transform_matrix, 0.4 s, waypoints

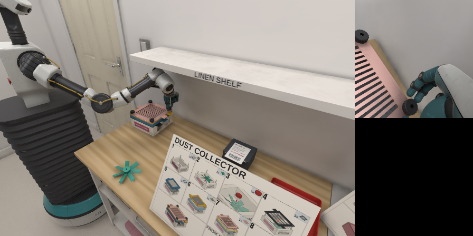R 554 -488 116, 0 0 -100, 79 61 -1, 31, tips 16 24 124, 24 71 125, 6 70 125, -10 39 64, -21 39 57. Base. Camera -13 -1215 647, 55 63 -55, 75 -66 -1
matrix: -0.609 0.793 -0.005 0.554 0.793 0.609 -0.003 -0.488 0.001 -0.006 -1.000 0.116; gripper: 0.031; thumb: 0.016 0.024 0.124; index: 0.024 0.071 0.125; middle: 0.006 0.070 0.125; ring: -0.010 0.039 0.064; little: -0.021 0.039 0.057
base: 0.000 0.000 0.000

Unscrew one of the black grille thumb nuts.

matrix: -0.276 0.961 -0.004 0.553 0.961 0.276 -0.001 -0.486 0.000 -0.004 -1.000 0.117; thumb: 0.015 0.023 0.125; index: 0.024 0.070 0.125; ring: -0.010 0.040 0.066; little: -0.021 0.039 0.059
